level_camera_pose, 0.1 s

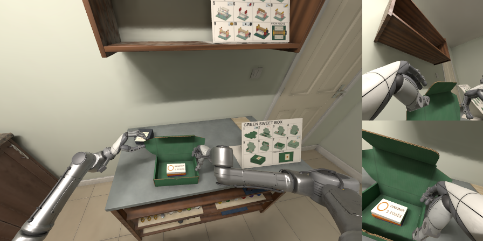R 79 581 415, -35 94 1, 1 -1 100, 72, tips 11 2 134, 25 89 135, 6 90 135, -11 87 131. L -196 459 441, 88 36 29, -13 80 -59, 26, tips 15 -29 134, 25 -71 135, 6 -71 136, -11 -72 132. Base. Camera 715, 0 59 81, 100 0 0
R520645354465594501501499600072t500500500i500500500m500500500r500500500 L451615360588536529487580441026t500500500i500500500m500500500r500500500 B500500500

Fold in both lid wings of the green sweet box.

R533642356451587502505500600062t500499500i500489500m500489500r500489500 L447615361583550524479569431028t500501500i500499500m500499500r500499500
